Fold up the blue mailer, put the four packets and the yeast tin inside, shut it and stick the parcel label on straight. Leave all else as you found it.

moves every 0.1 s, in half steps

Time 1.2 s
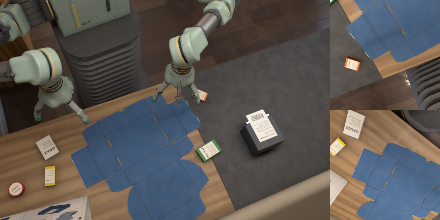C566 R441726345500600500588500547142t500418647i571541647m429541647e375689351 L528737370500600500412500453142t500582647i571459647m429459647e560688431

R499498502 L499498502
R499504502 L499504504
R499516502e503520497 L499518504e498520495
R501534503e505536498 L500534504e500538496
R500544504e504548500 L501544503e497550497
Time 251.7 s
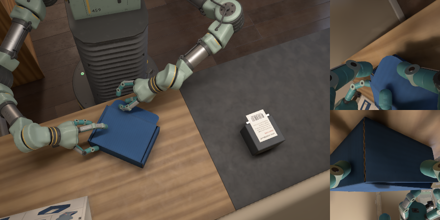C566 R459777342574560530501454589096t500445647i549529647m452528647e372750381 L481777377426567492563573527037t500526646i522487647m476487647e571713430

L513518547522480503500
Rt500501500 L513518547526476504500
L510516542526476504500t500500501m500501500
L508518538524480504500
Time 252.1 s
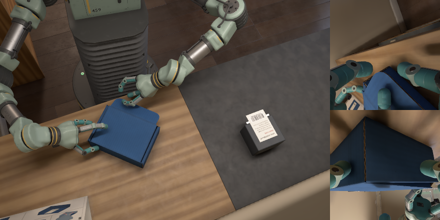C566 R459777342574560530501454589096t500445647i549529647m452528647e372750381 L483780383426566491558570541036t500526646i522487647m478486647e573712434

L508518530516486502500
L507520523
Rt500500501 L504522515m499502500
L503522509
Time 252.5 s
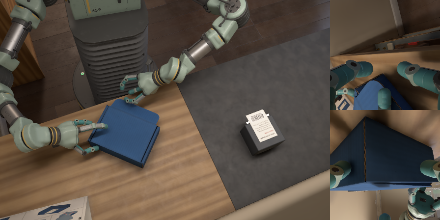C566 R459777342574560530501454589096t500445647i549529647m452528647e372750381 L484783387425566491554568550036t500526647i522487647m478487647e575713435

hold
Rt500500499
Rt500500499
Lm499500500
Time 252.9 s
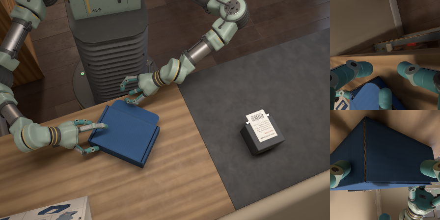C566 R459777342574560530501455589096t500444646i549529647m452528647e372750381 L484785387425566491554568550036t500526647i522487647m478488646e575714435

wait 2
L498504502506490501500
L494508501512480504500m499499501
L490512496515472506500
L489512492515472506500
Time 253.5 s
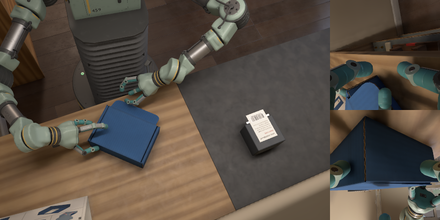C566 R459777342574560530501455589096t500444646i549529647m452528647e372750381 L484786387425566489551567554036t500526647i522487647m478487647e575713434

L490506488509480505500
L492496489506488503500
L492486487m498500500
L492480485
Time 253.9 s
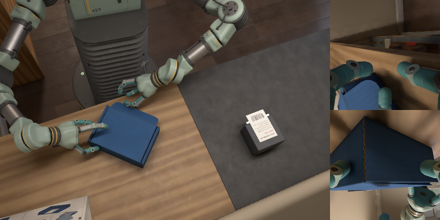C566 R459777342574560530501455589096t500444646i549529647m452528647e372750381 L482786385425564485543565563035t500526647i522487647m478488647e573713433

L494482489
Lm497498501
hold
Lm497497501
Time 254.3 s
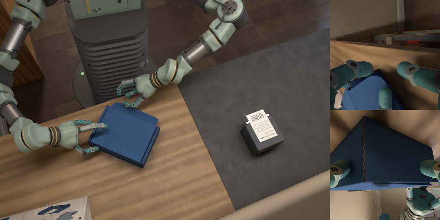C566 R459777342574560530501455589097t500444646i549529647m452528647e372750381 L481784383425564485543565563035t500526647i522487647m478488646e573712433

hold
Rt500500501 Lm497497501
L500498500
L497500493
Rt500501500 L492502485m497498501
L490502476
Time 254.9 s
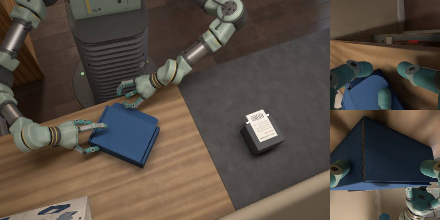C566 R459777342574560530501455589097t500443647i549529647m452528647e372750381 L481784383425564485543565563036t500526647i522487647m478487646e572712432

L488502474
L490502474
L491502478
Rt500503500
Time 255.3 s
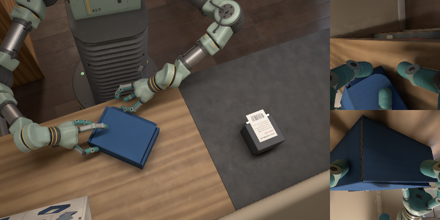C566 R459777342574560530501455589098t500442647i549529647m452528647e372749381 L480785379425564485543565563035t500526647i522487647m478488646e570714430

L497500495502498502500
L500500510505492509500m495496502
Rt500505500 L506500527510484516500
Rt500506500 L512500542516476525500m494495502
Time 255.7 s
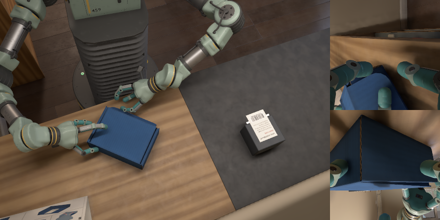C566 R458777342575560529501455589098t500442647i549529647m452528647e372749381 L480785379424563483539565566036t500526647i522487647m478486647e571715430

L518500553522472530500
L520500556523470532500m497499501
Rt500503500 L516500551521472532500
L511500536515480523500m499501500
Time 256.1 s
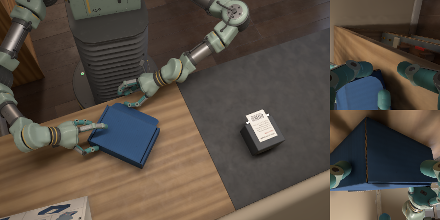C566 R459777342574560530501455589095t500445647i549529647m452528647e372750381 L482785386418553478519561577039t500526647i522487647m475484648e579722438

L507500521510488514500m500502500
Rt500501500 L502498510m501502499
Lm503502499
Rt500499500
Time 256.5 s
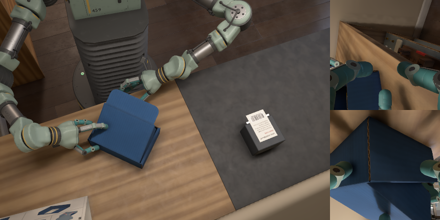C566 R459777342574560530501454589095t500446647i549529647m452528647e372750381 L483785388416549476511559580038t500526647i522487647m475486647e582725441

Rt500498500
hold
Rt500498500
L500494502498502500500
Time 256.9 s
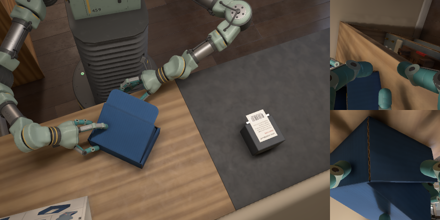C566 R459777342574560530501454589096t500445647i549529647m452528647e372750381 L483785388416549476511559580037t500526647i522487647m477487647e582725441

L501480506493510495500
L502458512486522488500
L501432518475538478500
L501412520470552471500
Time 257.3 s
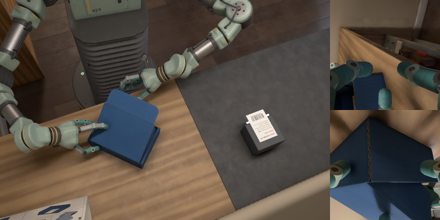C566 R459777342574560530501454589096t500444647i549529647m452528647e372750381 L483781389417551480520562576036t500526647i522487647m477487647e582720441

L500400516466562469500
L501396508466568469500
L498398500470568471500
L494402489474566474500
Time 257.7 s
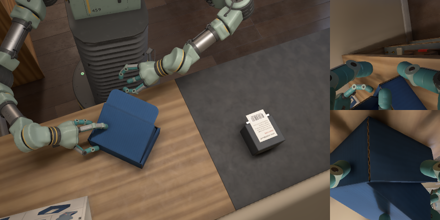C566 R459777342574560530501455589096t500444647i549529647m452528647e372750381 L483767391422562496551568552036t500526647i522487647m477487647e577707440

L490410474479560479500
L484420461486552484500
L484444461493536491500
L485468465497522495500
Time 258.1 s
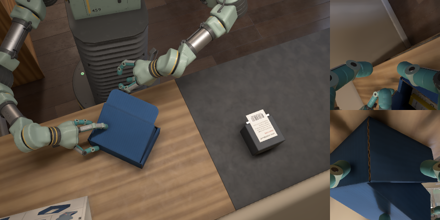C566 R459777342574560530501454589096t500444647i549529647m452528647e372750381 L482755387429570512570566529036t500526647i522487647m477487647e568699433

L489492480498508500500
Rm500501500 L495508493
L500516502498498502500
Rm501502500 L501524506496496501500m496499500
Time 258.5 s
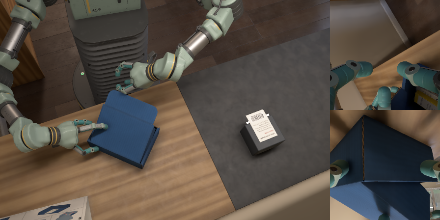C566 R459776342575560530501455589098t500442646i549529647m451527647e372750381 L480755385430570513571566525034t500526647i522487647m481488646e565700431

Rt500502500 L501534508493492503500
L501546508491490503500m494499501
Rm502501500 L499556506489486504500m493498502
Rt500503500 L496560499487484506500m492498502
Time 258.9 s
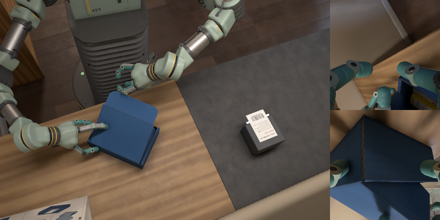C566 R458776342575560530501455589099t500442646i549529647m450528647e372750381 L481760385429570508569568525033t500526647i522487647m481488645e568702432

L493560493485482506500m491498502
Rm503501500 L488558486485482508500
Rt500504500 L487554480483480507500m491497502
Rm504501500 L484550473483480507500m491496502
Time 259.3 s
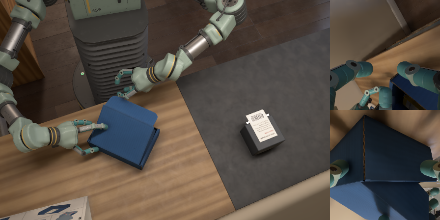C566 R458776342575559529501454589099t500442646i549529647m449528646e372750381 L479769384426567496564572526035t500526647i522487647m479489646e571707433

Ri499499500 L481542467483480507500
Rt500506500i494496500m508497500 L479534462483480507500m493496501
Rt500507500i492495500m511496500 L478526458483480507500
Ri493496500 L480518460483482507500m494495501
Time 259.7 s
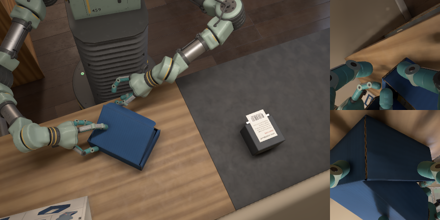C566 R458776342575559530501454589095t500444646i545526647m448528646e372750381 L476775378425564483559576525036t500526647i522487647m476488647e570710431

Rt500507500i495497500m512496501 L485510469487486506500
Ri498499500m511496501 Lm495495501
Rt500504500i500501500m510497501 Lm495494501
Ri501501500m509498500 Lm496494501
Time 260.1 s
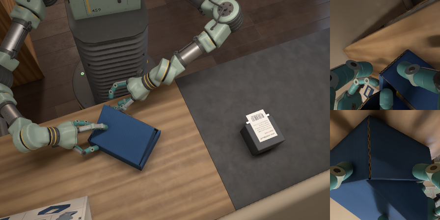C566 R458776342575559530501454589089t500447646i541523647m448527646e372750381 L474777374425561476556579524037t500526647i522487647m476488647e568711429

Rt500502500i502501500m508498500
Ri502501500
Rt500501500i502501500m507499501 L500496500498500500500m497494501
R503504509497498504500i502501500 L504498501493500503500
R505504509495498505500 L508500499487500504500
R505508509491498507500 L508502501483494507500m497494501
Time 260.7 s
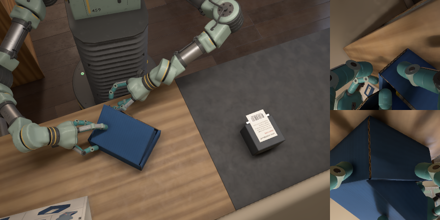C566 R458776342575559529501455589092t500447646i543525647m447527646e372750381 L475777374424560474555580523037t500526647i522487647m477487647e569712429

R507510509489498508500 L506502501478488509500m497495501
R505512509487498508500 L504502503478482511500
R504512511487500508500i501500500 L502500502478480511500m497496501
R505512509487500508500m507499500 L501500504483484507500
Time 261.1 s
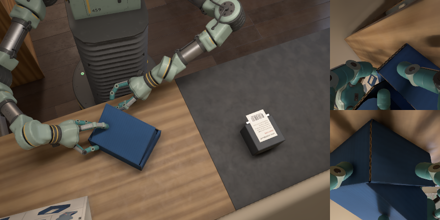C566 R459777342573563526502460592091t500447646i544525647m449527647e371749381 L475778373424553463550585518037t500526647i522487647m477484647e570711430

R503510509487500508500
R503512509487498508500 Lm497498501
R505512509487498508500
R505512509487498508500 Lm496497502
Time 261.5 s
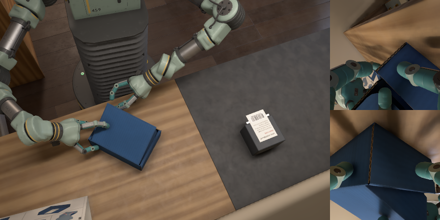C566 R459778343572566522503466594093t500448646i544525647m447527646e370749382 L475779374425550458548586516035t500526647i522487647m479488646e569709430

R505512509489500508500t500497500i503502500m506500501 L502494502m495495502
Rt500496500i505503500m506500501
Rm507501501 Lm494492502
Rm508501501
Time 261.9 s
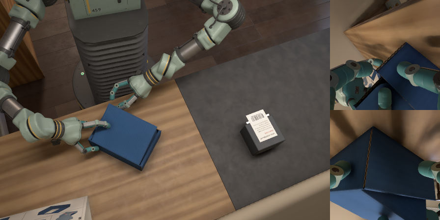C566 R459780343570569519504470595097t500444646i548527647m448527646e369749382 L476778374425550458548586516036t500526647i522487647m478487647e569708430

Rm507501501
R501500504498498502500m507501501
Rm508501501
Rm508502501
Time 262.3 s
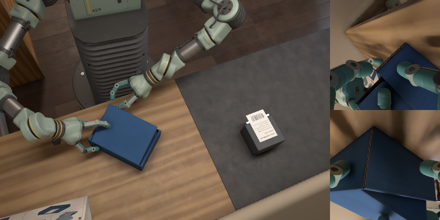C566 R459780343570569519504471595097t500444646i549528647m449527647e369749382 L476778374425550457548586516036t500526647i522487647m478486647e569708430

hold
Rm508502500 L499498504m495497501
R501502506497500506500m509502500 L503496509
R501504506494500511500m509502500 L505496517
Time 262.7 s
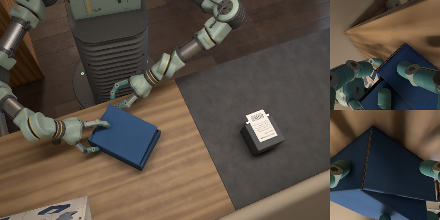C566 R459780343569570518504471596097t500444646i549528647m452529647e369749382 L476778374425550457548586516036t500526647i522487647m477486647e569708430

R501506508491498517500 L512494526
R499508508491498521500 L519494535
R500510510489498521500m504500500 L531488537m501501500
R501510508489498521500m503499500 L541480535m503503499
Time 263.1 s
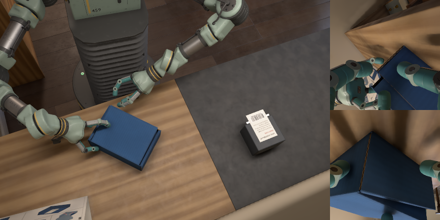C566 R459782344562577515506476597095t500443646i549528647m455530647e370747381 L479777378425550457548586516039t500526647i522487647m474484648e571707433

R501510508491498521500m502499500 L551470526m504503499
R499510506491498519500m501499500 L556464517
R499508504m500499500 L553466508
R499508504495500509500t500501500 L546470503
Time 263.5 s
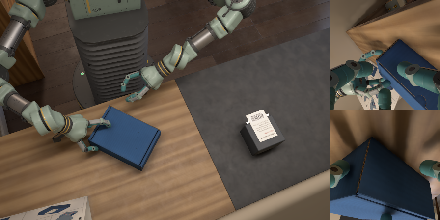C566 R459783344556582513507480598096t500443646i549528647m454529647e371744380 L486773380425550457548586516037t500526647i522487647m477486647e579708442

R501506504497500506500m500499500 L530480501
R502502502m500499500
R500488500m499499500
R498472498m499499501
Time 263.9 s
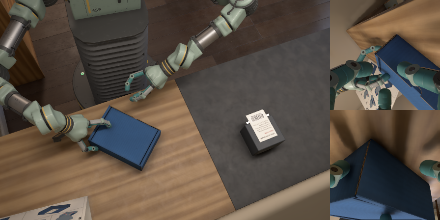C566 R459784344554583512508481598096t500444646i549528647m453528646e371744380 L490771380425550458548586516037t500526647i522487647m477487647e582709446

R493450493m499499501
R487430492m499500500 L500498502
R481422495
R478422497
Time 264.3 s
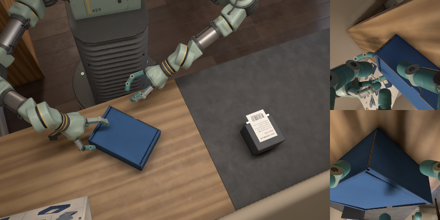C566 R457775343554584512508482598096t500444646i549528647m452528647e371739380 L490771380425550458548586516037t500526647i522487647m477487647e582709446

R484442502
hold
hold
hold
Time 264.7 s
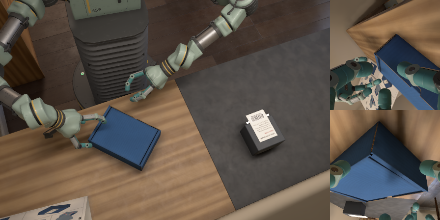C566 R455769343554584512508482598096t500444646i549528647m452528647e370735380 L490771380425550458548586516037t500526647i522487647m477487647e582710446

hold
hold
L506468503498500498500e504492511
L518442503497504491500
L552432502492512474500
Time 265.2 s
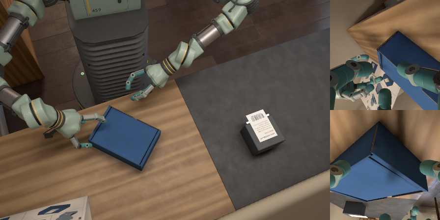C566 R455769343554584512508482598096t500444646i549528647m452528647e370735380 L491767380425551458550585515036t500526647i522487647m477487647e583708447

L588446504485522455500
L621470502479530438500
R500498502 L639486503476536430500
L645498502477538426500
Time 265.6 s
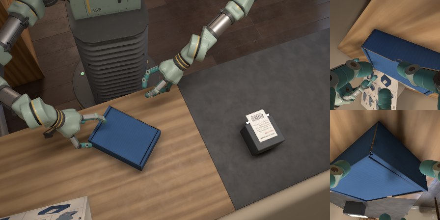C566 R455769343554584512508482598096t500444646i549528647m452528647e370735380 L508763380437567462573568498036t500526647i522487647m477487647e586703456

L647502502477538424500e508476538
L647504502475538423500e509484536
L649504503475538423500e513496534
L649506503476538421500e515506533
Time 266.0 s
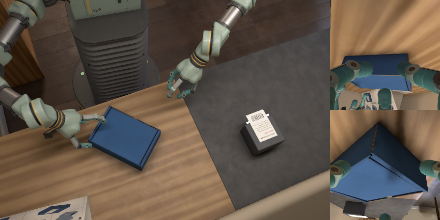C566 R455769343554584512508482598096t500444646i549528647m452528647e370735380 L531764380458583462591534475036t500526647i522487647m477487647e588700463

L649506503476538421500e517512533
L647508502476538421500e519518535
L647508502476538421500e521524538
L647508502476538421500e522528542
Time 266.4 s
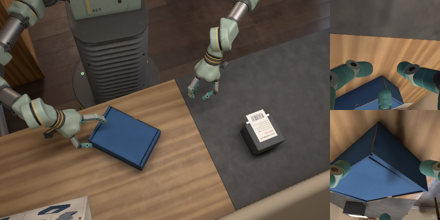C566 R455769343554584512508482598096t500444646i549528647m452528647e370735380 L554766380485589457589494455036t500526647i522487647m477487647e591702469

L647508504476538421500e524536544
L649510505476538421500e525542548
L647510504475538423500e528552557
L649512505475538423500e525556559
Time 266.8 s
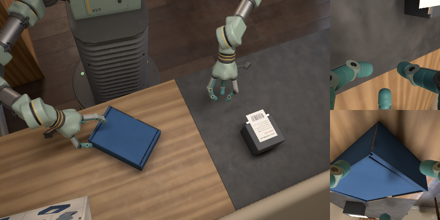C566 R455769343554584512508482598096t500444646i549528647m452528647e370735380 L576767380509584446569456443036t500526647i522487647m477487647e595708477

L647512506475538423500
L639516503475536425500
L627524503478532434500e516562553
L596542497484524449500e512558530
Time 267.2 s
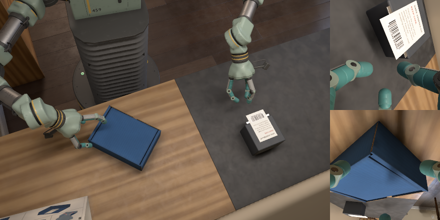C566 R455769343554584512508482598096t500444646i549528647m452528647e370735380 L598770380527570434536429440036t500526647i522487647m477487647e598717486

L566556494489516468500e507546509
L533548493e503530494
L515530496497504491500
L504510499
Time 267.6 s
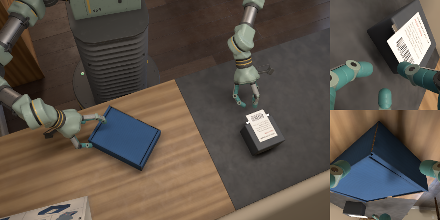C566 R456769343554584512508482598096t500444646i549528647m452528647e370735380 L604777379530565430526424441036t500526647i522487647m477487647e599723488

hold
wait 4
L496496501
hold
hold
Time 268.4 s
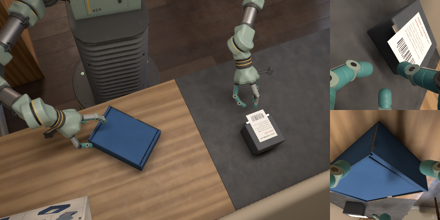C566 R455769343554584512508482598096t500444646i549528647m452528647e370735380 L604777379530564430525424441036t500526647i522487647m477487647e599723488

hold
hold
L500498484
L505500466
L510500451
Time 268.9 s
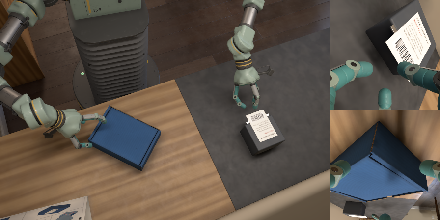C566 R455769343554584512508482598096t500444646i549528647m452528647e370735380 L604777377530564430525424441036t500526647i522487647m477487647e599723486

L514500446
L518500450
L517500458
L511498471
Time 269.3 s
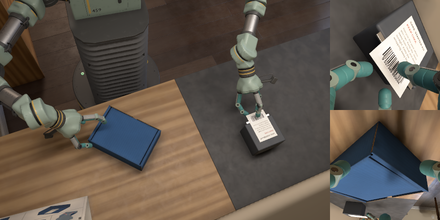C566 R455769343554584512508482598096t500444646i549528647m452528647e370735380 L607778369530565430525424440036t500526647i522487647m477487647e598722479

L506496485
L501496494
hold
hold
hold
